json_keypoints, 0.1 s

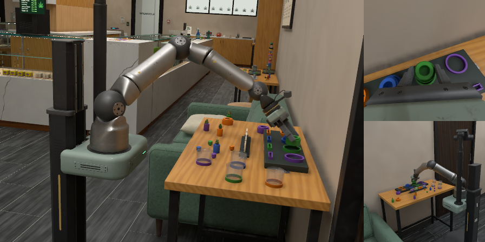R 718 194 81, 68 -17 -71, -24 -97 0, 54. Base. Camera 587 -1315 488, -20 95 -25, 97 22 6
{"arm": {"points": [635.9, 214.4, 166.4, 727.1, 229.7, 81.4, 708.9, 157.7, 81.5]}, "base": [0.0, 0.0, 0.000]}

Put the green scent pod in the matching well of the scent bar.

{"arm": {"points": [635.7, 214.3, 164.1, 725.8, 225.0, 79.2, 710.1, 162.1, 79.2]}}
